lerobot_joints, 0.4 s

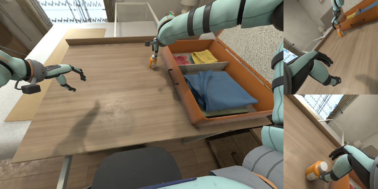R joints 126 52 -124 90 86 -48 95, 659 -170 103, 10 -1 -99, 99 -9 10, 52, tips 13 7 104, 18 72 105, 3 72 105. L joints 79 95 -61 132 99 -50 47, 454 201 124, 1 -17 -99, -85 52 -10, 44, tips 12 -11 105, 18 -67 105, 4 -68 105. Torso joints 192. Base. Head -9 46. Camera 170 -11 430, 54 -10 -83, -15 -99 3
{"right_j1.pos": 126.2, "right_j2.pos": 52.1, "right_j3.pos": -123.6, "right_j4.pos": 90.1, "right_j5.pos": 86.2, "right_j6.pos": -48.2, "right_j7.pos": 95.4, "right_grip.pos": 65, "right_thumb_x.pos": 12.6, "right_thumb_y.pos": 6.9, "right_thumb_z.pos": 104.4, "right_index_x.pos": 17.9, "right_index_y.pos": 71.5, "right_index_z.pos": 105.2, "right_middle_x.pos": 3.1, "right_middle_y.pos": 72.2, "right_middle_z.pos": 105.1, "left_j1.pos": 78.5, "left_j2.pos": 95.1, "left_j3.pos": -60.8, "left_j4.pos": 131.8, "left_j5.pos": 98.9, "left_j6.pos": -50.4, "left_j7.pos": 47.5, "left_grip.pos": 55, "left_thumb_x.pos": 12.2, "left_thumb_y.pos": -10.8, "left_thumb_z.pos": 104.7, "left_index_x.pos": 17.6, "left_index_y.pos": -67.2, "left_index_z.pos": 105.2, "left_middle_x.pos": 3.6, "left_middle_y.pos": -67.7, "left_middle_z.pos": 105.3, "t1.pos": 192.0, "forward.pos": 0.0, "left.pos": 0.0, "turn_left.pos": 0.0, "pan.pos": -8.6, "tilt.pos": 45.7}

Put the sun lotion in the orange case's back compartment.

{"right_j1.pos": 124.8, "right_j2.pos": 51.1, "right_j3.pos": -123.5, "right_j4.pos": 89.6, "right_j5.pos": 85.2, "right_j6.pos": -47.8, "right_j7.pos": 96.3, "right_grip.pos": 52, "right_thumb_x.pos": 12.6, "right_thumb_y.pos": 12.4, "right_thumb_z.pos": 104.4, "right_index_x.pos": 17.9, "right_index_y.pos": 66.8, "right_index_z.pos": 105.2, "right_middle_x.pos": 3.2, "right_middle_y.pos": 69.2, "right_middle_z.pos": 105.1, "left_j1.pos": 78.5, "left_j2.pos": 95.1, "left_j3.pos": -60.8, "left_j4.pos": 131.8, "left_j5.pos": 98.9, "left_j6.pos": -50.4, "left_j7.pos": 47.5, "left_grip.pos": 54, "left_thumb_x.pos": 12.3, "left_thumb_y.pos": -10.6, "left_thumb_z.pos": 104.7, "left_index_x.pos": 17.6, "left_index_y.pos": -67.2, "left_index_z.pos": 105.2, "left_middle_x.pos": 3.7, "left_middle_y.pos": -68.0, "left_middle_z.pos": 105.2, "t1.pos": 192.0, "forward.pos": -0.1, "left.pos": 0.0, "turn_left.pos": 0.0, "pan.pos": -8.5, "tilt.pos": 45.7}
